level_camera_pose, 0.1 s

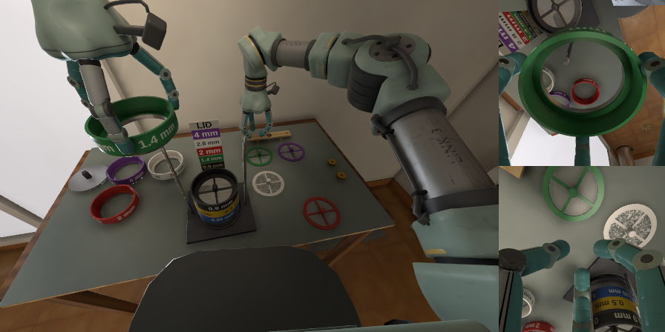R 17 369 502, 0 100 -1, 24 -1 -97, 30, tips 0 -23 146, 20 11 147, -20 12 146. L -184 158 255, 0 100 0, 25 0 -97, 119, tips 0 68 148, 58 -33 147, -59 -33 148. Base. Head -3 47. Camera 538, 0 73 68, 100 0 0
R504592375500600499524499403030t500500500i500500500m500500500 L454540314500600500525500403119t500500500i500500500m500500500 B500500500 E500500

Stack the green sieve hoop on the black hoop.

R508606383500600500524500403030t500499500i501500499m500501500 L467539319500600500525500403104t500479502i469517499m530517500
